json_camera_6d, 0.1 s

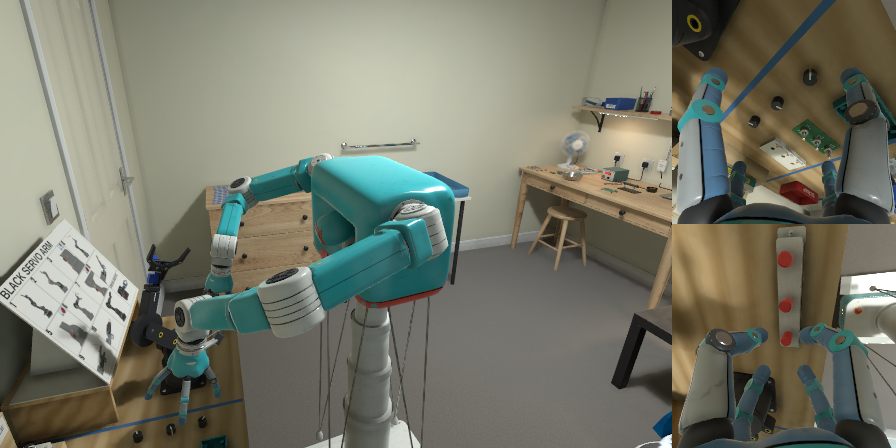R -373 264 1237, -20 92 32, 86 33 -40, 46, tips 0 -30 123, 29 0 123, 0 29 123, -29 0 123. L -343 384 895, -23 92 30, 93 12 35, 126, tips 0 73 123, 73 0 123, 0 -73 123, -73 0 123. Base. Camera 1595, 0 -93 -38
{"right": {"position": [-0.373, 0.264, 1.237], "rotation": [0.477, -0.198, 0.856, 0.856, 0.326, -0.402], "gripper": 0.046, "thumb": [0.000, -0.030, 0.123], "index": [0.029, 0.000, 0.123], "middle": [0.000, 0.029, 0.123], "ring": [-0.029, 0.000, 0.123]}, "left": {"position": [-0.343, 0.384, 0.895], "rotation": [-0.286, -0.364, 0.886, 0.930, 0.119, 0.349], "gripper": 0.126, "thumb": [0.000, 0.073, 0.123], "index": [0.073, 0.000, 0.123], "middle": [0.000, -0.073, 0.123], "ring": [-0.073, 0.000, 0.123]}, "base": [0.000, 0.000, 0.000]}

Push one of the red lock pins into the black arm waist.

{"right": {"position": [-0.370, 0.262, 1.237], "rotation": [0.476, -0.195, 0.857, 0.855, 0.328, -0.400], "gripper": 0.046, "thumb": [0.000, -0.030, 0.123], "index": [0.029, 0.000, 0.124], "middle": [0.000, 0.029, 0.124], "ring": [-0.029, 0.000, 0.124]}, "left": {"position": [-0.341, 0.383, 0.895], "rotation": [-0.286, -0.365, 0.886, 0.929, 0.122, 0.350], "gripper": 0.126, "thumb": [0.000, 0.073, 0.123], "index": [0.073, 0.000, 0.123], "middle": [0.000, -0.073, 0.123], "ring": [-0.073, 0.000, 0.123]}, "base": [0.002, -0.001, 0.015]}
